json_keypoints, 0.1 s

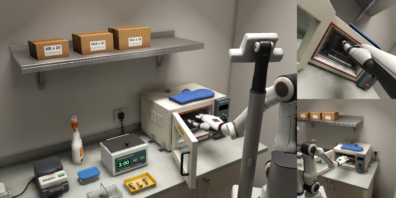R 487 370 109, 41 37 -83, 68 48 55, 0, tips 91 137 112, 33 117 151, 6 120 158, -19 114 153, -46 102 133. Camera -1057 289 906, 91 23 -35, 24 -97 -1
{"arm": {"points": [438.7, 324.9, 209.1, 480.6, 364.9, 103.5, 494.3, 374.6, 114.5], "thumb": [91.0, 136.7, 111.6], "index": [32.8, 116.6, 151.2], "middle": [6.5, 120.1, 158.1], "ring": [-19.2, 114.2, 152.5], "little": [-46.1, 102.3, 132.6]}}

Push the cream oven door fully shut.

{"arm": {"points": [436.8, 325.2, 211.8, 479.0, 366.0, 106.7, 492.6, 375.6, 117.8], "thumb": [91.8, 135.3, 112.8], "index": [32.7, 114.3, 149.1], "middle": [6.5, 119.7, 158.0], "ring": [-19.2, 111.2, 150.0], "little": [-44.8, 97.2, 128.9]}}
